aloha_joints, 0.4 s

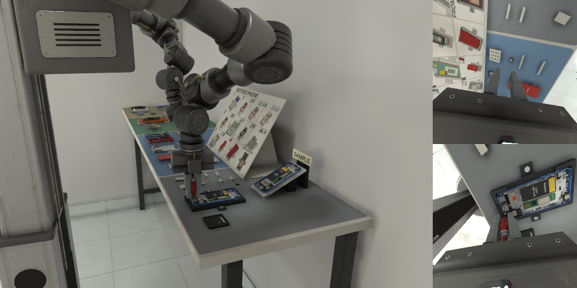R joints 68 -13 -123 100 -66 -26 -64, 274 27 42, 0 0 -100, 100 -5 0, 15. L joints 75 58 -123 136 -54 -57 -114, 338 348 133, 35 5 -94, -94 1 -35, 22. Torso joints 936. Base. Camera 106 -773 430, 27 92 -29, 96 -28 0
[1.314, 1.007, -2.146, 2.379, -0.943, -0.998, -1.991, 0.20, 1.182, -0.223, -2.144, 1.738, -1.153, -0.456, -1.117, 0.13, 0.936, 0.000, 0.000, 0.000]

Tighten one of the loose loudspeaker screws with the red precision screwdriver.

[1.313, 1.008, -2.145, 2.378, -0.941, -0.998, -1.994, 0.20, 1.095, -0.174, -2.033, 1.707, -1.269, -0.517, -0.522, 0.00, 0.937, 0.000, 0.000, 0.000]
